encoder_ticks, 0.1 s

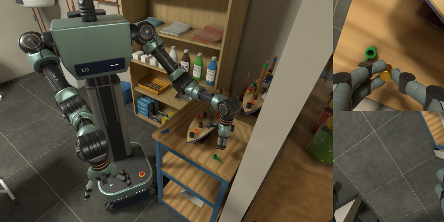R joints 46 -18 63 -13 -110 -82, 615 -88 148, 0 0 -100, 0 100 0, 126, tips 0 -75 146, 12 74 147, -12 74 147. L joints 27 29 74 26 -102 -44, 537 452 66, 1 0 -100, -81 59 0, 5, tips 0 11 145, 12 -11 146, -12 -12 146. Torso joints 726. Base. Camera 1030 -42 785, -73 30 -62, 39 92 0
2568,1847,2769,1899,797,1118,126,0,-75,146,12,74,147,-12,74,147,2354,2379,2891,2346,886,1548,5,0,11,145,12,-11,146,-12,-12,146,726,0,0,2048

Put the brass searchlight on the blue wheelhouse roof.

2568,1847,2770,1899,797,1118,126,0,-75,146,12,74,147,-12,74,147,2351,2381,2897,2351,877,1558,0,0,0,140,12,-1,142,-12,-5,143,726,0,0,2048
